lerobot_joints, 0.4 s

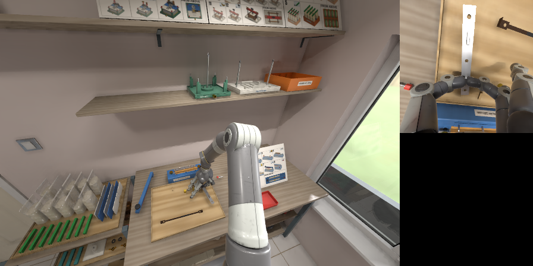R joints 24 44 18 104 -26 42 -110, 591 -66 58, -2 7 -100, -18 98 8, 0, tips 0 -13 157, 30 103 173, 0 9 159, -30 97 175. Torso joints 795. Base. Camera 26 130 886, 81 -25 -53, -29 -96 0
{"j1.pos": 23.6, "j2.pos": 44.1, "j3.pos": 18.3, "j4.pos": 103.6, "j5.pos": -25.6, "j6.pos": 42.5, "j7.pos": -109.6, "grip.pos": 0, "thumb_x.pos": 0.0, "thumb_y.pos": -12.7, "thumb_z.pos": 156.7, "index_x.pos": 30.3, "index_y.pos": 103.3, "index_z.pos": 172.9, "middle_x.pos": 0.0, "middle_y.pos": 9.0, "middle_z.pos": 159.0, "ring_x.pos": -30.3, "ring_y.pos": 97.4, "ring_z.pos": 175.3, "t1.pos": 794.7, "forward.pos": 0.0, "left.pos": 0.0, "turn_left.pos": 0.0}

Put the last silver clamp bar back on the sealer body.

{"j1.pos": 20.7, "j2.pos": 39.0, "j3.pos": 16.5, "j4.pos": 100.2, "j5.pos": -22.2, "j6.pos": 50.0, "j7.pos": -99.3, "grip.pos": 0, "thumb_x.pos": 0.0, "thumb_y.pos": 2.5, "thumb_z.pos": 147.2, "index_x.pos": 30.3, "index_y.pos": 100.5, "index_z.pos": 174.0, "middle_x.pos": 0.0, "middle_y.pos": -15.9, "middle_z.pos": 142.0, "ring_x.pos": -30.3, "ring_y.pos": 94.6, "ring_z.pos": 176.2, "t1.pos": 794.6, "forward.pos": 0.0, "left.pos": 0.0, "turn_left.pos": 0.0}
